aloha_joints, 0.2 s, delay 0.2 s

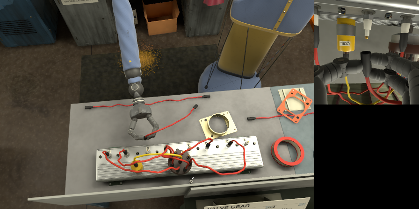R joints 85 63 -128 94 36 1 -6, 939 -388 163, 85 52 -12, -52 85 0, 9, tips 0 -17 157, 15 14 159, -15 15 159. Torso joints 766. Base. Camera 1238 -182 1350, -38 -17 -91, -34 94 -3
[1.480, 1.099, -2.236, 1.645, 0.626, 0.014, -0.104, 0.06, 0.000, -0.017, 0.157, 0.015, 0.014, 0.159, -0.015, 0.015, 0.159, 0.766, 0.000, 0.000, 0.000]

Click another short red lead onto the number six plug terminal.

[1.339, 1.002, -2.119, 1.517, 0.748, 0.026, -0.001, 0.00, 0.000, 0.004, 0.144, 0.015, -0.004, 0.149, -0.015, -0.004, 0.149, 0.767, 0.000, 0.000, 0.000]
